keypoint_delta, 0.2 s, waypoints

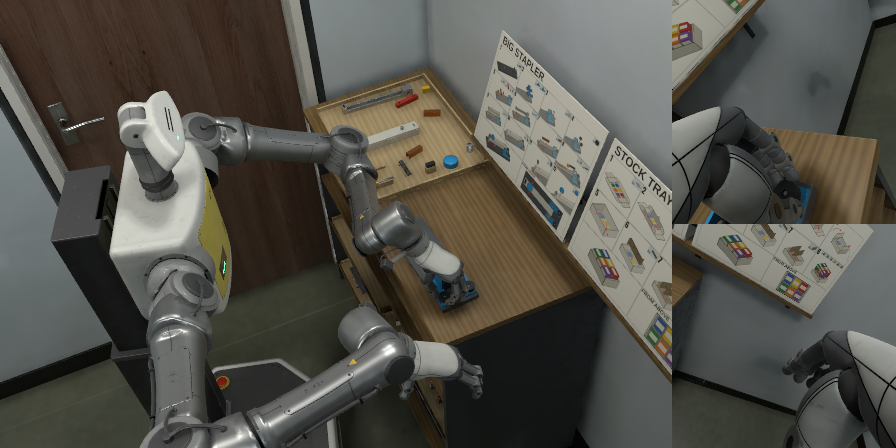R 29 1175 693, 0 100 0, 100 0 8, 104, tips 9 -10 133, 25 112 135, 7 113 135, -11 113 131. L 70 1385 1048, 0 100 0, -93 0 36, 17, tips 16 -34 134, 26 -64 134, 8 -69 135, -11 -47 60. Base. Camera 1428, -10 72 68, 99 13 0

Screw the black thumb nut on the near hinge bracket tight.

R501500500 L502500503514500495487500505t503461481i497515494m498522489r500501500 B500500500
